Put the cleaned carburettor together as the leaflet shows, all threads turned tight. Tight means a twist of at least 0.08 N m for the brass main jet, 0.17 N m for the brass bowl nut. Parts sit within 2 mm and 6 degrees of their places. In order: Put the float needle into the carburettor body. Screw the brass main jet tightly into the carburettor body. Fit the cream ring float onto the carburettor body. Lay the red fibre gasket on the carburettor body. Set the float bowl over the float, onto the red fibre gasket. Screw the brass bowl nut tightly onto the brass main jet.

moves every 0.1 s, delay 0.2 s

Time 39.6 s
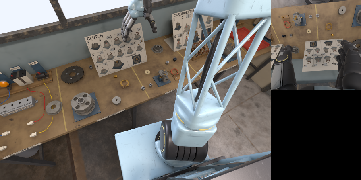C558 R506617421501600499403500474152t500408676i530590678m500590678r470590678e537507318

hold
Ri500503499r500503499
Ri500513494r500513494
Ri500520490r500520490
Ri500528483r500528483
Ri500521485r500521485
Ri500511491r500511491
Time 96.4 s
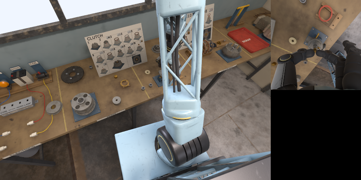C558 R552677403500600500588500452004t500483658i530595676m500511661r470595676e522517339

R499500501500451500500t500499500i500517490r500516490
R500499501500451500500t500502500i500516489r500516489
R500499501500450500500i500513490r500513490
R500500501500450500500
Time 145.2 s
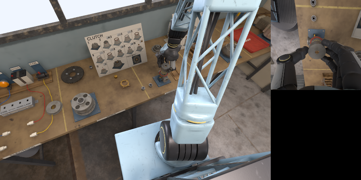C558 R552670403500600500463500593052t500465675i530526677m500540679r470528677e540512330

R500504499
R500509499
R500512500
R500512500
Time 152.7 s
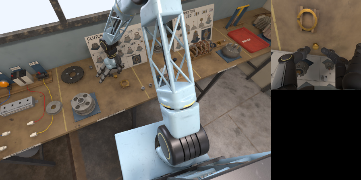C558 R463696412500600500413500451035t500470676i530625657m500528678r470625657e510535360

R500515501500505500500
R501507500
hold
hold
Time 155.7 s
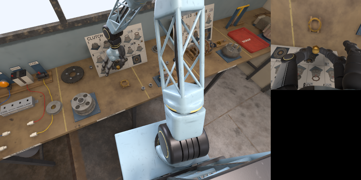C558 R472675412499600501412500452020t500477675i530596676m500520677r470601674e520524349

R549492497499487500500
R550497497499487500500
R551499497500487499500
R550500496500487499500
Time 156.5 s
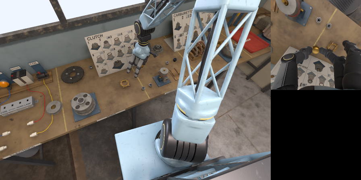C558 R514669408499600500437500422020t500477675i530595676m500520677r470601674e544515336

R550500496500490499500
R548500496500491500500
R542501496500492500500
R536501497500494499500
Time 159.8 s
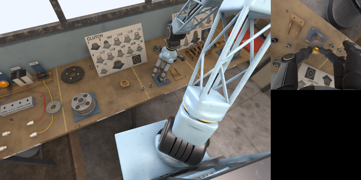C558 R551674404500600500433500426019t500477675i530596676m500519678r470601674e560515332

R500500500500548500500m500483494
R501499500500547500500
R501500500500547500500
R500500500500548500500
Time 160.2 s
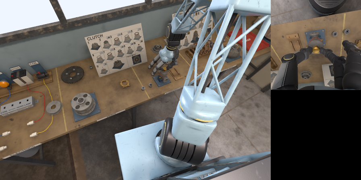C558 R551674404500600500400500498019t500478675i530594676m500520678r470601674e551514333

R501500500500548500500
R501500500500547500500
R501500499500547500500
R501500499500548500500
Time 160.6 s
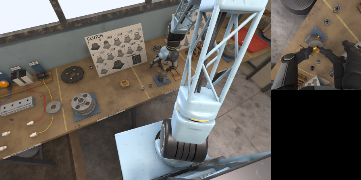C558 R551674404500600500418500557019t500478675i530594676m500520678r470601674e546513333

R501500499500548500500
R501500499500547500500
R501500499499547501500
R500500499499547501500
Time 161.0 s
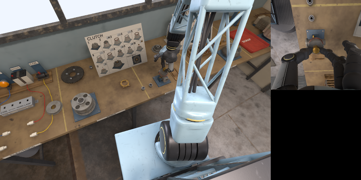C558 R551674404500600501476500597019t500478675i530594676m500520678r470601674e539513334

R501500499500547500500
R500500499500548500500
R500500499500548500500
R500500499499548500500
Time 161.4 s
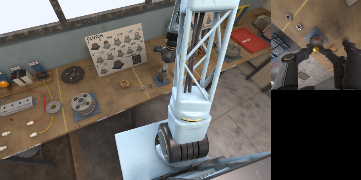C558 R551674404500600500546500589019t500478675i530594676m500520678r470601674e533514335

R500500499500549500500
R500500499500549500500
R500500499500549500500
R500500499500550501500
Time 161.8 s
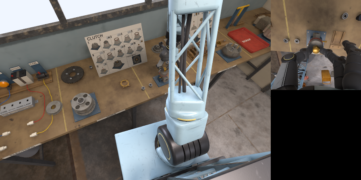C558 R551674404500600500594500535019t500478675i530594676m500520678r470601674e525515335

R499500499500550501500
R499500499499549500500e473508504
R499500499499549500500
R499500500500547500500
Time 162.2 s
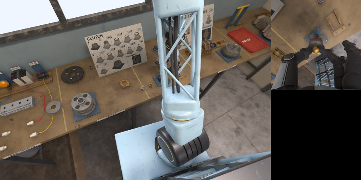C558 R551674404500600500588500453019t500478675i530594676m500520678r470601674e513518337

R499500500500531500500
R499500499500512500500
hold
hold
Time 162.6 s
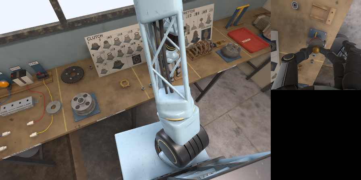C558 R551675404500600500558500418019t500478675i530594676m500520678r470601674e506521338

R500500500500500500500
hold
hold
hold
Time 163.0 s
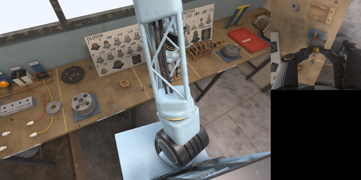C558 R551675404500600500557500418019t500478675i530594676m500520678r470601674e506521338

R500500500500500500500
Rt500510497m500483493r500499500
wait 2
Rr500497501
Rt500505498m500491497r500499501
R499500500500498500500t500500499m500499500r500501500
Rt500499500m500501500
hold
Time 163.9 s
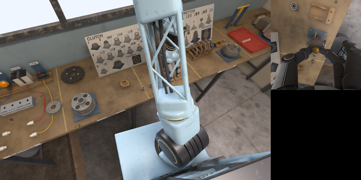C558 R551675404500600500557500418019t500477675i530594676m500520678r470598675e506521338

R500500499500492500500t500499500m500500499
R500500499500478500500t500499500m500500499
R501500500500465500500t500495500m500504500
R501500500500456500500m500504500
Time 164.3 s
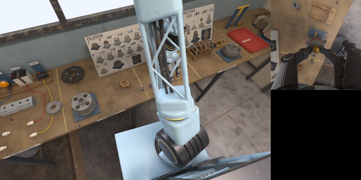C558 R551675404500600500562500422023t500476675i530594676m500522678r470600675e507520338

R501499501500451500500t500496500
R500499500500450500500t500499500i500511494m500502500r500509494
R500500500500450500500i500520489r500514491
R501500500500451500500i500520489r500515490
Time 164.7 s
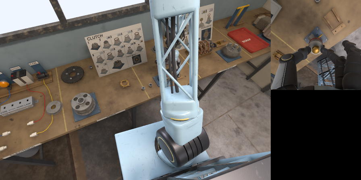C558 R551675404500600500598500482031t500471675i530595676m500526678r470600675e518517337

R501500500500451500500i500514491r500515489
R500499500500450500500i500512491r500512491
R500499500500450500500r500508493
R500500500500451500500i500506495
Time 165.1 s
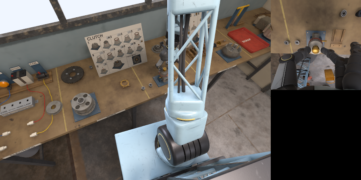C558 R551675404500600500589500545032t500471675i530615665m500526678r470616664e525515336

R500500500500451500500i500502498r500501499
R500500500500451500500r500503497
R500500500500452500500i500502498r500503497
R500500500500453500500r500505496
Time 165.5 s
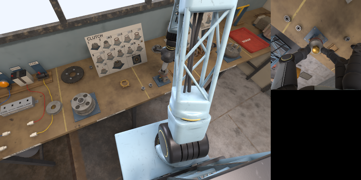C558 R551675404500600500525500597032t500471675i530623659m500526678r470621661e535514335

R500500499500453500500
R500500499500453500500r500505496
R500500500500453500500r500504497
R500500500500452500500r500502498
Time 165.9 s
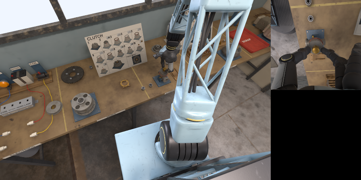C558 R551675404500600500463500593032t500471675i530622659m500526678r470622660e540514334

R500500500500452500500
R500500500500453500500i500503497
R500500500500453500500
R500500499500453500500
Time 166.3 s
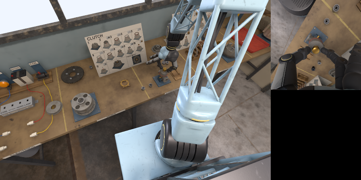C558 R551675404500600500411500545032t500471675i530622659m500526678r470624658e547514333

R500500499500453500500
R500500500500452500500
R500500500500451500500i500504496
R501500500501451500500e515502498
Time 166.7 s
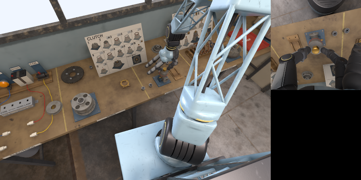C558 R551675404500600500406500467032t500471675i530622659m500526678r470623659e556514333

R500500500501451500500
R500500500500463500500
R500500500500484500500
R500500500500497500500
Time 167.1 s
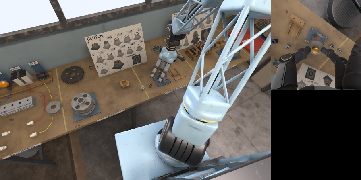C558 R551675404500600500446500416032t500471675i530622659m500526678r470623659e561515332

hold
Rt500499500i500503498r500502498
Rt500503500m500497500
Rt500504500m500495500
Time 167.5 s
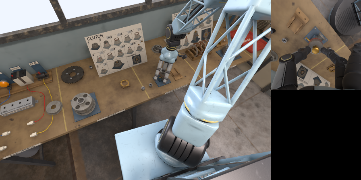C558 R551675404500600500459500409032t500471675i530622659m500526678r470623659e563515332

R500500500500501500500
Rt500504500m500495500
Rt500504500m500495500
Rt500501500m500495500
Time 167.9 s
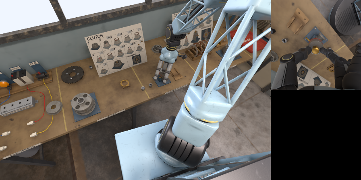C558 R551675404500600500458500409024t500474675i530624657m500522678r470622659e563515332

Rt500501500i500499501m500496499r500502498
Rt500506498i500494505m500490496r500499500
Rt500510496i500493506m500484493r500495504
Rt500511496i500492506m500484493r500493506
R500499500500509500500t500511496i500492506m500483493r500494504
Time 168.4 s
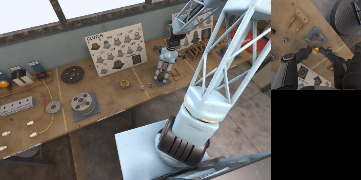C558 R551675404500600500458500409020t500476675i530620661m500519678r470617663e563515332

R500499500500523501500i500492506r500495503
R500499500500536501500i500492505r500496503
R500499500500545500500i500492505r500492505
R499499500500549500500i500492505r500493504
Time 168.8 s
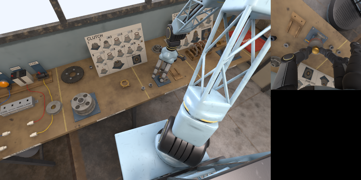C558 R551675404499600500432500427019t500477675i530611668m500519677r470610668e560515332

R500499500500549500500i500492505r500497502
R500499500499548500500i500492505r500497501
R500499501499547500500i500493504r500497502
R500499500500547500500
